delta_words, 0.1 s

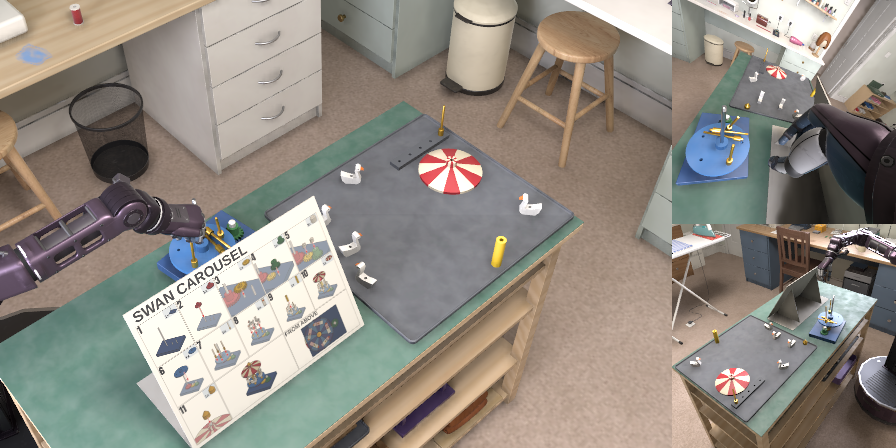R -274 1157 1036, -8 97 25, 94 -1 35, 10, tips 13 23 105, 13 56 106, 5 36 63, -8 34 56, -17 33 50. Base. Camera 2197, 0 74 68, 100 0 0

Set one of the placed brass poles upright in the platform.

R right 22 down 30 away 45 tipnear 1 ccw 7 open 1t500499500i500500500m499500500r500500500l499500500 B500500500
